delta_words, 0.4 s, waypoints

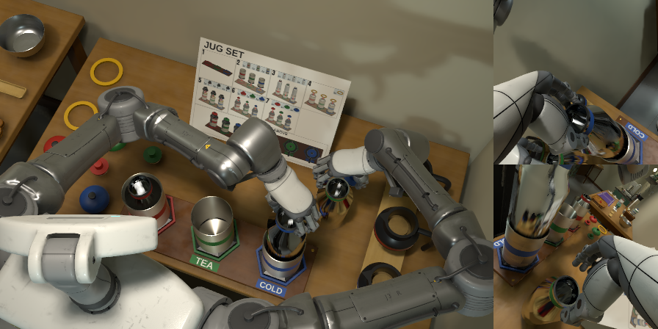R 222 1291 539, -1 100 0, -99 -1 17, 75, tips 11 5 134, 25 97 136, 7 97 136, -11 97 132. L 84 1172 410, 1 100 0, -77 1 64, 49, tips 13 -19 134, 25 -83 135, 7 -85 136, -11 -77 131. Base. Camera 1528, 0 91 42, 100 0 0

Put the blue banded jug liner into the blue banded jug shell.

R right 0t500500500i500501500m500500500r500500500 L down 83 away 1 tipaway 0 close 15t501465490i498522495m499514497r500501500 B500500500
